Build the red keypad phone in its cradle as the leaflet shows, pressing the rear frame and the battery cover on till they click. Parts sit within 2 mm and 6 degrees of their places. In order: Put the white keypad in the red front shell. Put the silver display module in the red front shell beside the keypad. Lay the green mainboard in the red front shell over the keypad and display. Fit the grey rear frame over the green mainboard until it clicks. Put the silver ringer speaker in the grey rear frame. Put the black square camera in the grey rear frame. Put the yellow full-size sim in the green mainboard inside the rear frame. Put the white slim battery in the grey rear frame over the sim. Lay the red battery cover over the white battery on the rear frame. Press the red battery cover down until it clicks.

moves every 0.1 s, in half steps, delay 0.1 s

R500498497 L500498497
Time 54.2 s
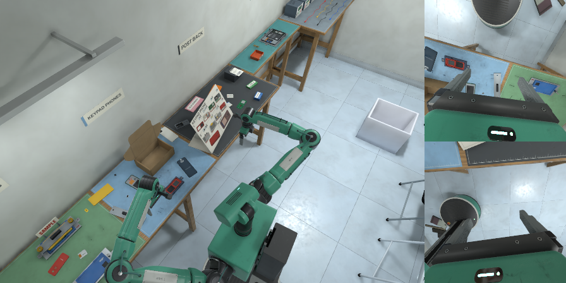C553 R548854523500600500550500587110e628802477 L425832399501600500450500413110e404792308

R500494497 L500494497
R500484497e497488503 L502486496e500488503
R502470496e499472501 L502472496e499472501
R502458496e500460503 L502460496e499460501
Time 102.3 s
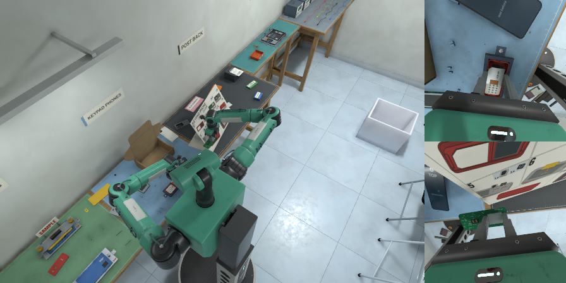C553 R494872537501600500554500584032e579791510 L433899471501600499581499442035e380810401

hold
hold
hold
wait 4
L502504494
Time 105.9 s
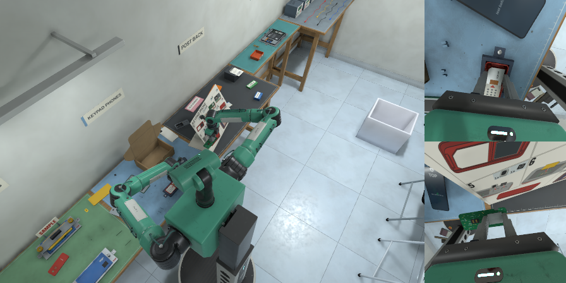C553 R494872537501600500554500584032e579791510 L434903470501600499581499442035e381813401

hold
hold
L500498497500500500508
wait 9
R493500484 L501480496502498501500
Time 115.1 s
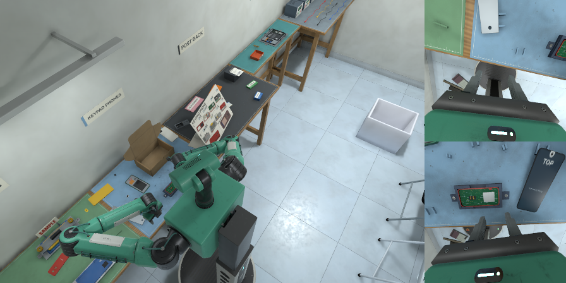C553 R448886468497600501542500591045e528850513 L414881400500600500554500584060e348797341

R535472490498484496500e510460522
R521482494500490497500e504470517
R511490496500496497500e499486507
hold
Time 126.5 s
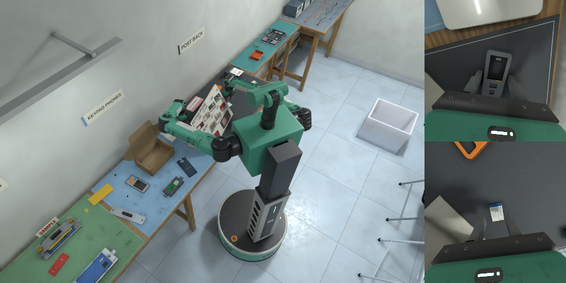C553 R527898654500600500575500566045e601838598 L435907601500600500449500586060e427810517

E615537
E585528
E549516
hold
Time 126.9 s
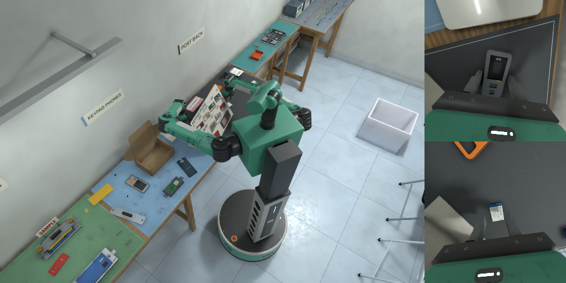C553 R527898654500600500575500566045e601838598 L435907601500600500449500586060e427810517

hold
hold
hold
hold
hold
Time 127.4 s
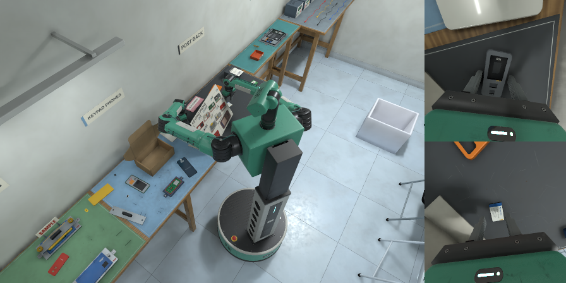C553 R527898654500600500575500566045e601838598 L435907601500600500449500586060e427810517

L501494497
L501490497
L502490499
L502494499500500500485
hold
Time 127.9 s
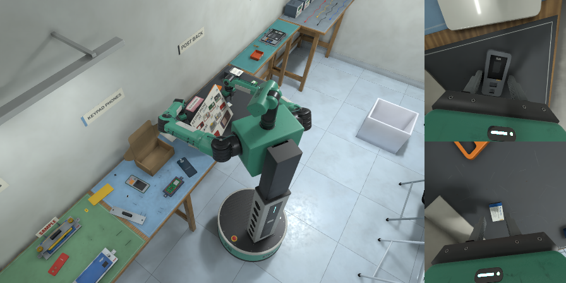C553 R527898654500600500575500566045e601838598 L435906601500600500449500586057e427810517

hold
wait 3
L504496498
L504482500
L505462497
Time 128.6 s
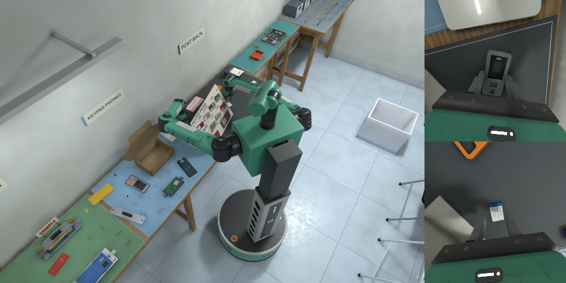C553 R527898654500600500575500566045e601838598 L436905601500600500449500586048e427809517

L511442486500496500500
L513432467500492500500e479456475
L504432436500488500500
L494438405500486500500
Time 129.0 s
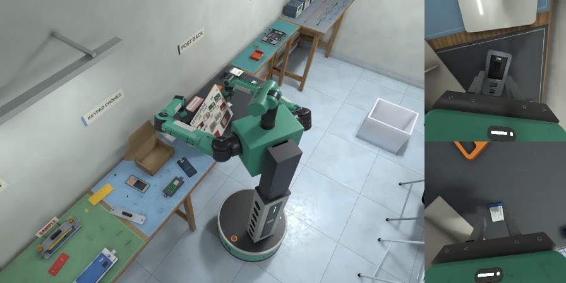C553 R527898654500600500575500566045e601838598 L437892594500600500444500583048e421800509

L484450385499486498500
L478460377497488499500
L477468375497488499500
L477472375500488500500
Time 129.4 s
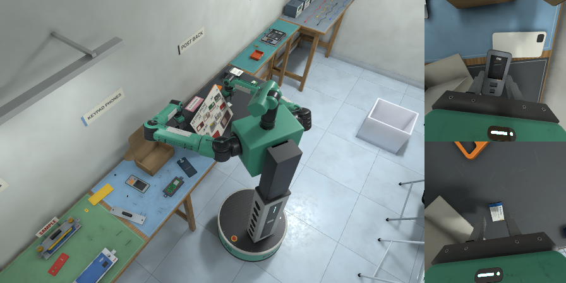C553 R527898654500600500575500566045e601838598 L432883569500600500437500577048e411794484

L478478373500488500500e480490376
Re492492502 L479482370498490501500e489496376
L482486373497490499500e497506375
L482490373497490499500e506512375
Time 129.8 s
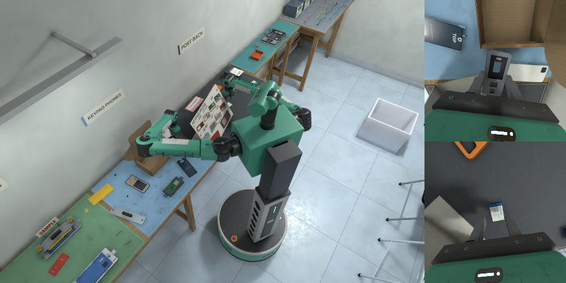C553 R527898654500600501575500566045e601838598 L427879542500600500431500572048e408793455

L484496372498490501500
L486498371500490500500
L490502369500490500500
L491504368498490501500
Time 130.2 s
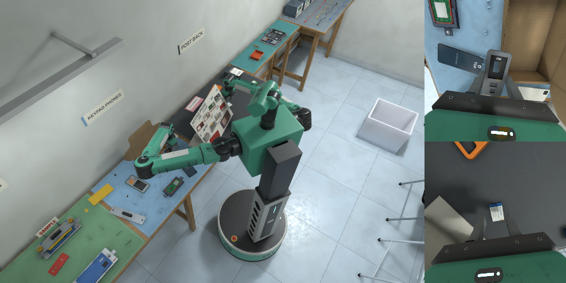C553 R527898654500600500575500566045e601838598 L423879515500600501426500567048e414798424

L497510370498490501500e563532374
L503518374497492499500
L510526375499492498500
L516532379500492500500e584510399
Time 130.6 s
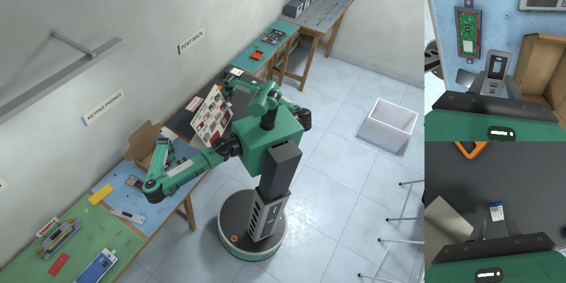C553 R527898654500600500575500566045e601838598 L423883487501600500421501562048e430804397

L524540390498494501500e578508418
L530544410498496501500e564504440
R502500499 L529548437
L525544461500498500500
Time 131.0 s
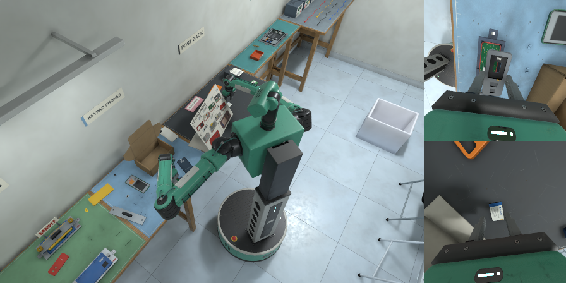C553 R527898654500600500575500566045e601838598 L428893468500600500419500559048e444805382

L516536479
L507524492
L504510498
hold
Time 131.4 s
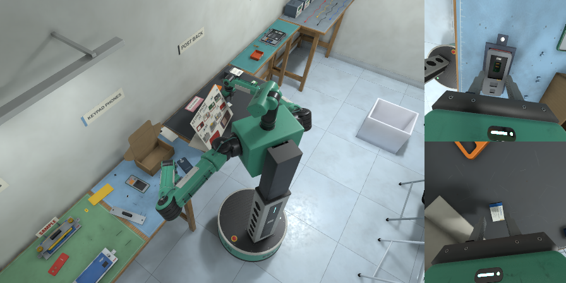C553 R527898654500600500575500566045e601838598 L430899465501600500419501558048e445804382

hold
hold
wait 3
L501504502
L499510503501500502500
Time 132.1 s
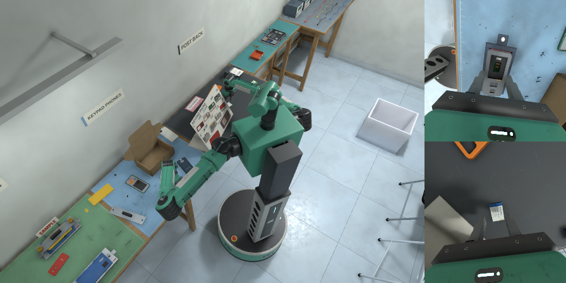C553 R527898654500600500575500566045e601838598 L430900465501600500419501558048e444804382

L499512503
L503510501
L504508498
L502504499
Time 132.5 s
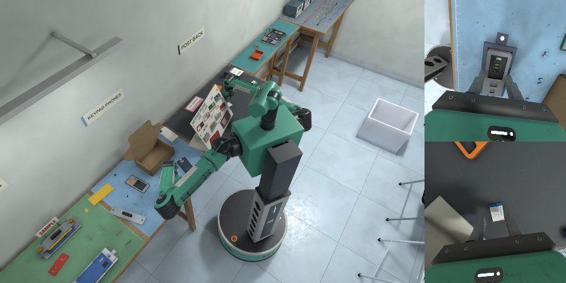C553 R527898654500600500575500566045e601838598 L430902466500600500419500558048e443804383

hold
L502500499
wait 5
L502498499
L502496499
L502498499
L502500499
hold
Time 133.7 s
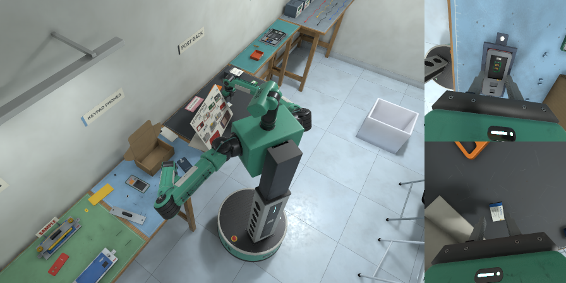C553 R527898654500600500575500566045e601838598 L430902466500600500419500558048e443804384

L502500499
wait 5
L502504499
L502508499
L502514499
L502520499
L502522499
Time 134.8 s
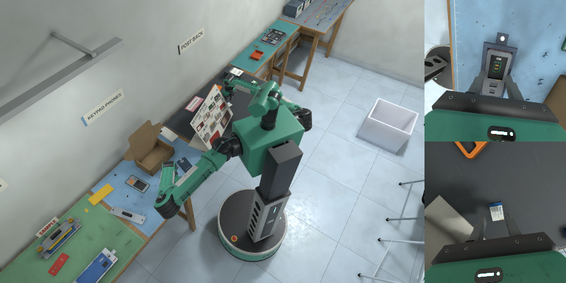C553 R527898654500600501575500566045e601838598 L430903466500600500419500558048e442804384

L502526499
L502528499
hold
hold
hold
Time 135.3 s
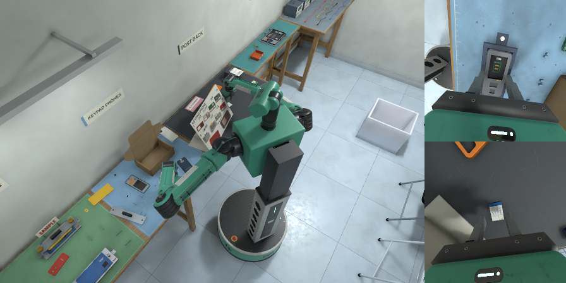C553 R527898654500600501575500566045e600838598 L430903466500600500419500558048e441804385

L500498500500500500510
L502496499
L503488501
L506478499
hold
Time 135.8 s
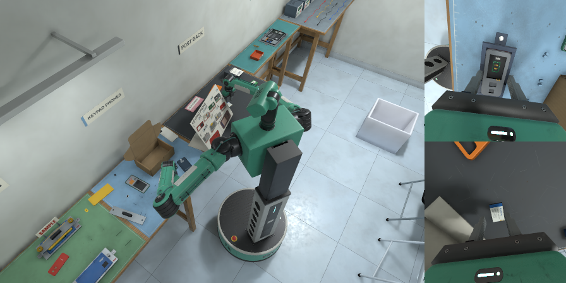C553 R526898654500600500576500566045e601838598 L429902466500600500419501558058e442803384

hold
L501498497
hold
L502498499
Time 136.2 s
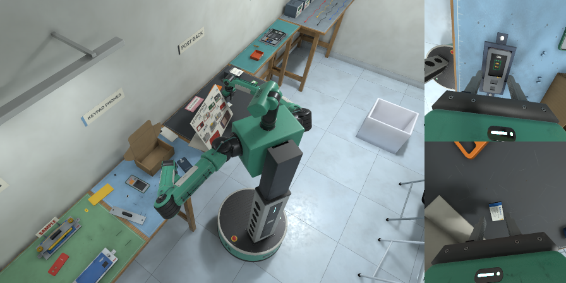C553 R527898654500600500575500566045e601838598 L430900466500600500419500558058e443803383

hold
hold
L500482500500502500500
L494468496500504500469
L471458492500510500500e514500489
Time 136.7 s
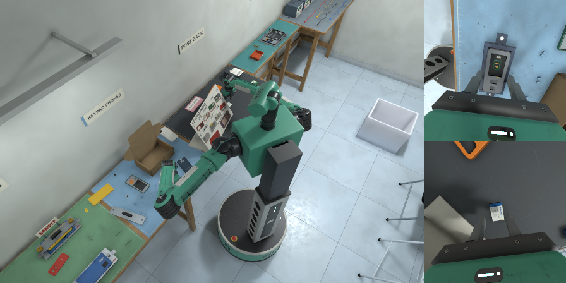C553 R527898654500600500575500566045e601838598 L429898466500600500419500559058e444802382

L445454487500520500500e513500489
L416460479500530500500e505494496
L397472472500536500500e492490506
L388482470500538500500e484494512
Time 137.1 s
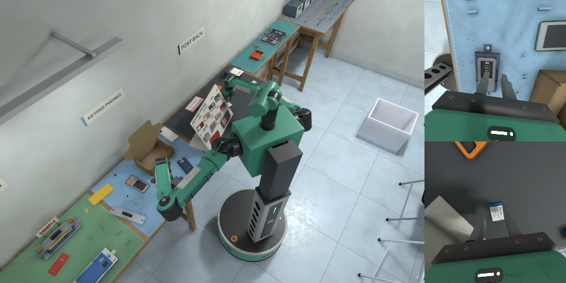C553 R527898654500600500575500566045e601838598 L415889463500600500431500572027e446801381

L388488470498540501500e477502518
L389494468499542503500e472504525
L389502468501542502500e466500530
L389508468500542500500e458498538
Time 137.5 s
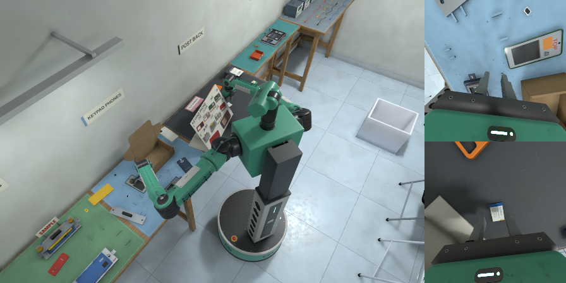C553 R527898654500600500575500566045e601838598 L390888456500600500455500589027e441801385

L389516469498542501500e455502544
L399520476499540503500e453504550
L416524479501534502500e457504548
L435526485501528502500e462502545
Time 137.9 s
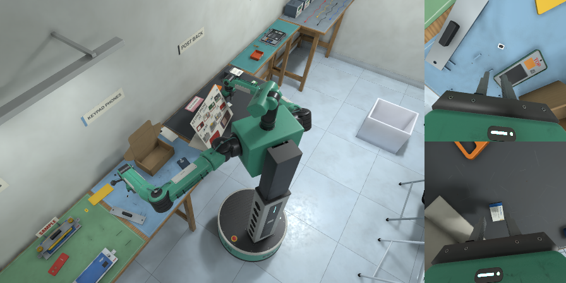C553 R527898654500600501575500566045e601838598 L367892451500600500483500599027e432802394

L453526490498522501500e466502543
L473520495498512501500
L489516496
L499508498501502502500
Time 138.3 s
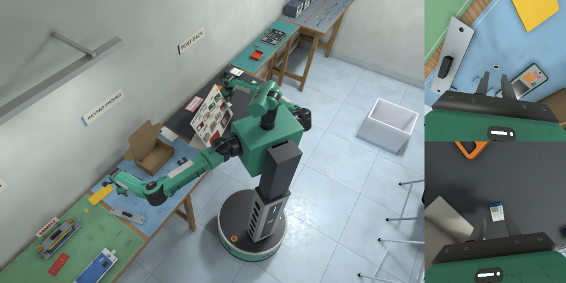C553 R527898654500600500575500566045e601838598 L357897449500600500496500600027e427802401

hold
hold
hold
hold
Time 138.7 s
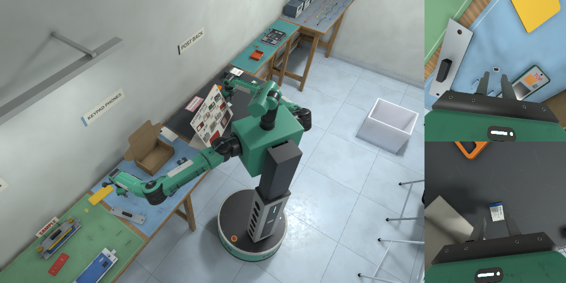C553 R527898654500600500575500566045e601838598 L357898449500600500497500600027e427802401

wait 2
L500512500
L498526501500498500500
L497534504
L499534503e476492534
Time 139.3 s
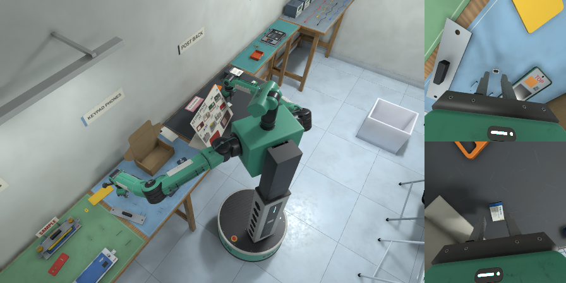C553 R527898654500600501575500566045e601838598 L356902450500600500496500600027e424802404

L502524499e482488527
L504514498e489492519
Le491496513
hold
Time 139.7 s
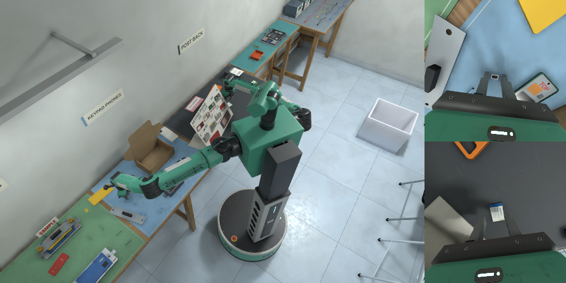C553 R527898654500600500575500566045e601838598 L356907450500600500496500600027e422800407

hold
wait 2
L504498498
L504496498
hold
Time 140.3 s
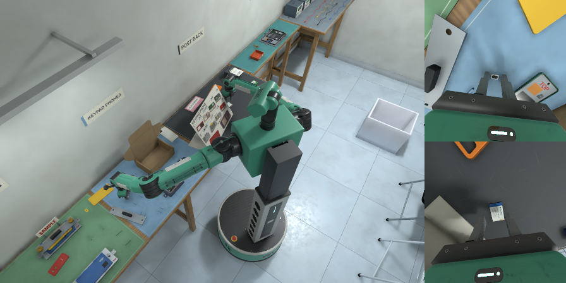C553 R527898654500600500575500566045e601838598 L356907450500600500496500600027e422800407

L502494499500500500487
hold
hold
hold
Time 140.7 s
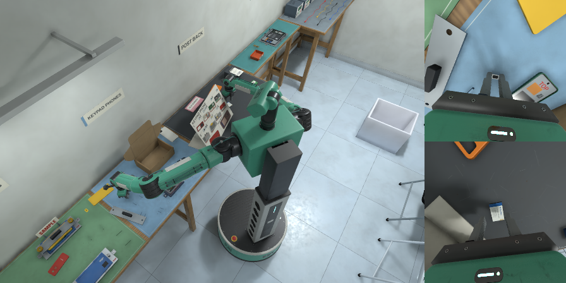C553 R527898654500600500575500566045e601838598 L356907450500600500496500600016e422800407

L504498498
hold
L504494498
L504480500
L510462502500498500500
L530440507500492500500
L556428515498484501500e540496445
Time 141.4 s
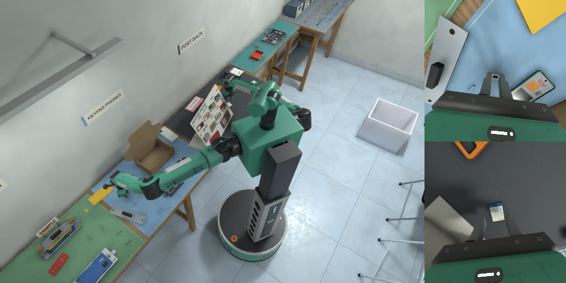C553 R527898654500600500575500566045e601838598 L357902450500600500495500600016e426799402

L587432522498472501500e546498440
L610448529500464500500e546494444
L621464534502460499500e539492457
L624480535502458499500e533494466
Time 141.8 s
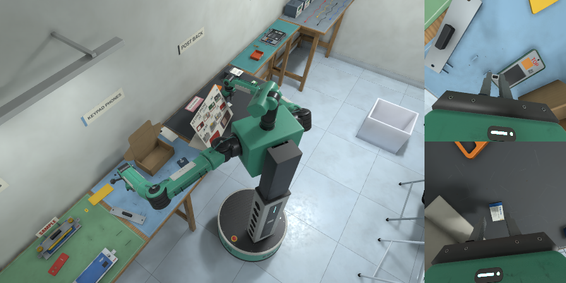C553 R527898654500600500575500566045e601838598 L377889455499600500473500596016e436798389

L627490536502456499500e528494471
L630498534502454499500e522494481
L630506534502454499500e514496487
L627514532502456499500e505500496
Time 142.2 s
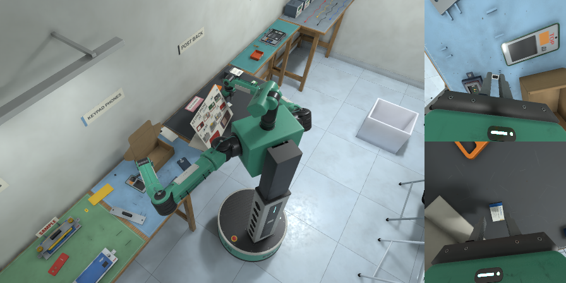C553 R527898654500600500575500566045e601838598 L400887462499600500447500585016e441797385

L620520531502460499500e495504503
L604524527501466497500e484506512
Re496498500 L582532522501474497500e478508519
L558534514500482500500
